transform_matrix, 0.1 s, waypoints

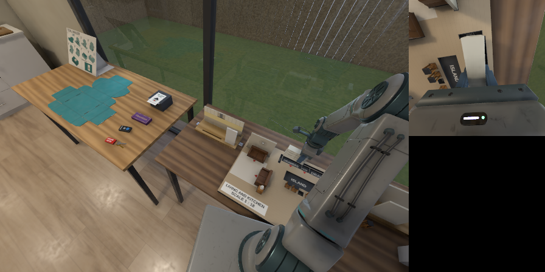R 537 -157 86, 0 0 -100, 94 -33 0, 32. Base. Camera -4 172 777, 60 19 -78, 30 -95 0
matrix: 0.330 0.944 -0.004 0.537 0.944 -0.330 -0.001 -0.157 -0.002 -0.004 -1.000 0.086; gripper: 0.032
base: 0.000 0.000 0.000

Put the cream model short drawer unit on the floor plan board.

matrix: 0.281 0.960 -0.005 0.538 0.960 -0.281 0.001 -0.165 -0.001 -0.005 -1.000 0.071; gripper: 0.020
